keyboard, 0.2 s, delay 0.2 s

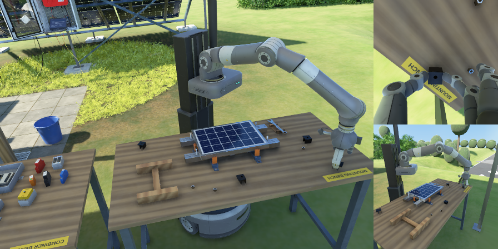R 619 817 946, 3 100 3, 61 -4 79, 31, tips 0 -29 175, 30 102 173, 0 25 178, -30 102 173. Base. Camera 869, -4 51 86, 100 9 0

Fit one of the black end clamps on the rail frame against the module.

> a20 r16 w14 k2 e13 l3 x15 index 0 -3 1 middle 0 1 1 ring 0 -1 0
